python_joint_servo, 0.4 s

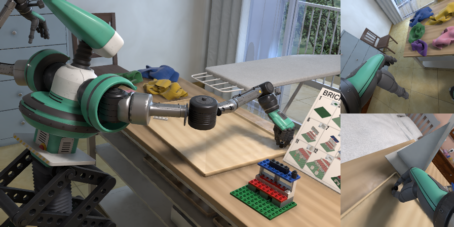R joints 106 53 -84 56 50 -89 85, 657 -548 24, 1 1 -100, 13 -99 -1, 3, tips 15 33 124, 16 59 125, 7 45 63, -10 42 56, -22 41 51. L joints 115 132 -32 123 111 -110 21, 196 471 289, -2 0 -100, -90 -43 2, 96, tips 15 12 123, 21 -106 124, 4 -106 125, -13 -107 122, -28 -104 102. Torso joints 113. Base. Camera -658 -1230 719, 66 65 -39, 72 -70 5
right.servo_j([1.846, 0.919, -1.468, 0.972, 0.875, -1.556, 1.485])
right.gripper.move(0.003)
right.move_thumb(0.015, 0.033, 0.124)
right.move_index(0.016, 0.059, 0.125)
right.move_middle(0.007, 0.045, 0.063)
right.move_ring(-0.010, 0.042, 0.056)
right.move_little(-0.022, 0.041, 0.051)
left.servo_j([2.005, 2.305, -0.561, 2.143, 1.934, -1.922, 0.372])
left.gripper.move(0.096)
left.move_thumb(0.015, 0.012, 0.123)
left.move_index(0.021, -0.106, 0.124)
left.move_middle(0.004, -0.106, 0.125)
left.move_ring(-0.013, -0.107, 0.122)
left.move_little(-0.028, -0.104, 0.102)
torso.move(0.113)
base.move(0.000, 0.000, 0.000)

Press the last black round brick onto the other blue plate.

right.servo_j([1.846, 0.919, -1.467, 0.972, 0.875, -1.556, 1.484])
right.gripper.move(0.006)
right.move_thumb(0.015, 0.032, 0.124)
right.move_index(0.016, 0.061, 0.126)
right.move_ring(-0.010, 0.042, 0.057)
right.move_little(-0.021, 0.041, 0.052)
